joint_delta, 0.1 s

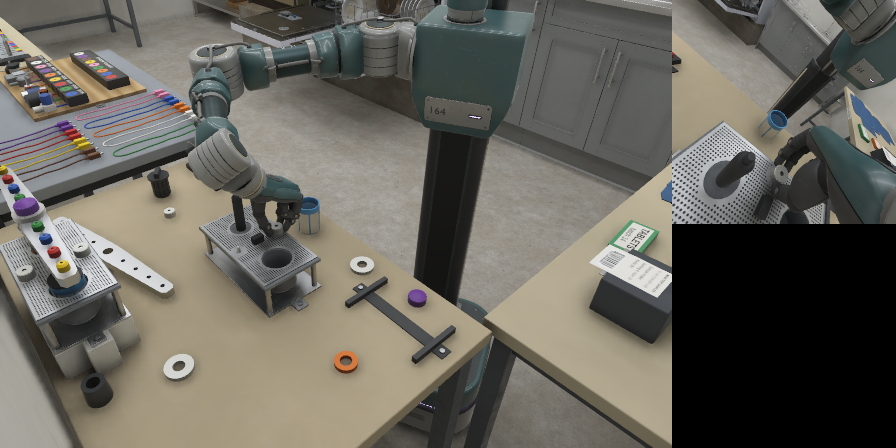R joints 84 56 -88 94 119 -107 -117, 426 -233 890, -1 0 -100, -94 34 1, 17, tips 13 28 124, 24 61 125, 6 60 126, -10 43 56, -22 41 51. Torso joints 624. Base. Camera 1062 175 1458, -73 -33 -60, -40 92 -1

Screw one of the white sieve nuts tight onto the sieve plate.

R489566515525539619674485t501512497i499495499m500493497r500500500l501499501 T497 B500500500
